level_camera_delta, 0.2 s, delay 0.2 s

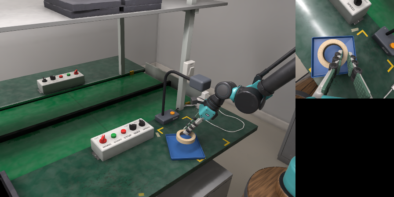R 204 668 918, -51 86 10, 18 0 98, 15. Camera 765, 2 49 87, 100 -3 0

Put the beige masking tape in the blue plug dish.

R500531498500500500486
